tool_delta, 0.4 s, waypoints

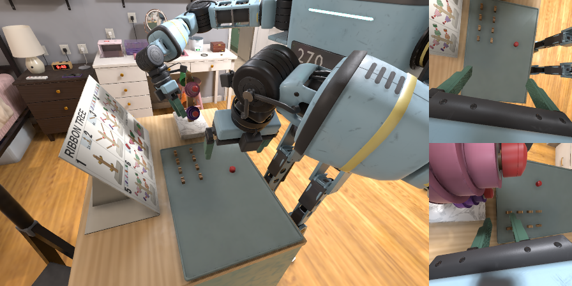R -108 393 662, 46 88 -16, 46 -38 -80, 37. L 55 296 348, -9 93 36, 97 1 23, 110. Base. Camera 530, 2 62 78, 100 -4 0

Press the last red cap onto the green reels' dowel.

R517627598538495526500 L500500500 B500500500
